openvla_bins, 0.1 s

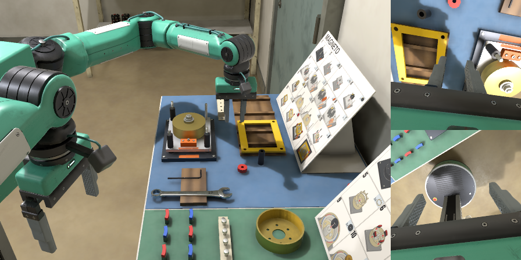R -192 131 607, 2 83 56, -31 54 -78, 110. L 114 -37 1142, 2 83 56, -100 1 2, 33. Base. Camera 731, -2 -82 -57

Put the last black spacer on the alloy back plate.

128 128 128 128 128 128 255 144 139 122 128 128 128 76 128 128 128
